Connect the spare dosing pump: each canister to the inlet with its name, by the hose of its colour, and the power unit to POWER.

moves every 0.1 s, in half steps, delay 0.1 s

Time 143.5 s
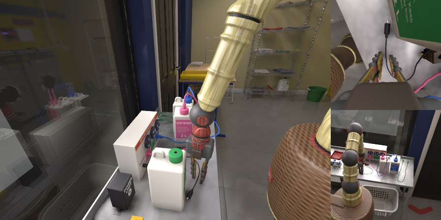C526 R527631362500600500410500544019e570465356

R503496500500500500485
hold
hold
hold
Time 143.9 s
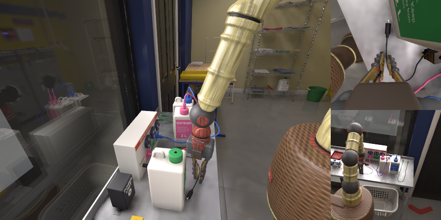C526 R527631362500600500410500544010e570465356

hold
hold
hold
hold
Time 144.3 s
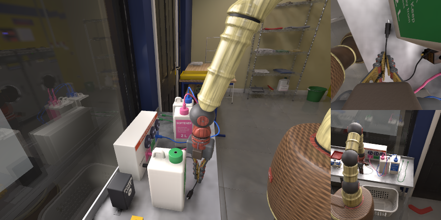C526 R527631362500600500410500544003e570465356

hold
hold
hold
R508494510
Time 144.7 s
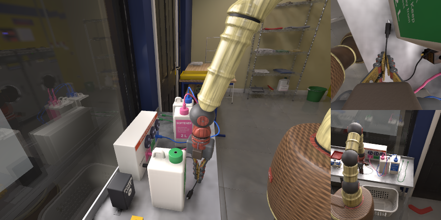C526 R527631362500600500410500544002e570465356

R516492518500498500500
R525492529
R530494533500496500500
R531496537500496500500
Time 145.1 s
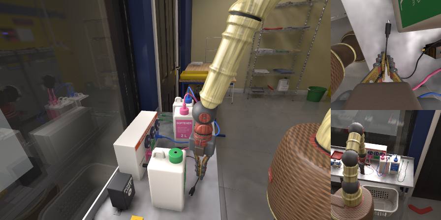C526 R531630367500600500409500542002e572464359

R529496537500496500500
R529496537500496500500
R529498537500494500500
R527500533
